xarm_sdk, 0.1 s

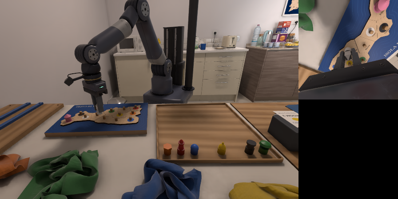R 557 -74 892, 0 1 -100, -25 -97 -1, 23. Base. Camera 944 394 1170, -80 -45 -40, -47 88 -4
arm.set_servo_cartesian([557.3, -73.5, 891.8, -179.6, 0.1, -14.3])
arm.set_gripper_position(177)
base.move(0.0, 0.0, 0.0)

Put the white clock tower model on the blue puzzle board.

arm.set_servo_cartesian([560.8, -126.1, 889.2, -179.8, 0.0, -14.3])
arm.set_gripper_position(3)
